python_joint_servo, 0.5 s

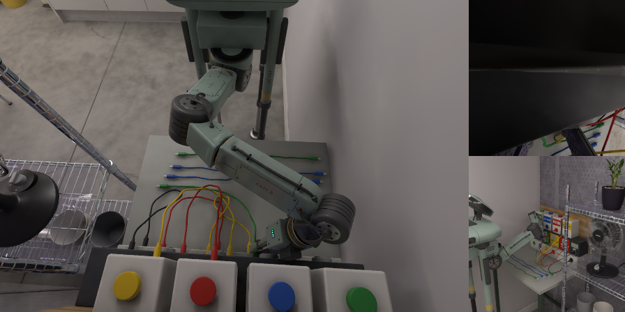R joints 19 117 -95 80 94 -110 52, 790 99 137, 15 -49 -86, 1 -87 49, 13. Torso joints 573. Base. Camera 865 54 802, -45 -4 -89, -6 100 -2
arm.servo_j([0.339, 2.046, -1.667, 1.389, 1.643, -1.917, 0.906])
arm.gripper.move(0.013)
torso.move(0.573)
base.move(0.000, 0.000, 0.000)

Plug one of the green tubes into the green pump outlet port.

arm.servo_j([0.341, 2.049, -1.661, 1.398, 1.650, -1.923, 0.921])
arm.gripper.move(0.028)
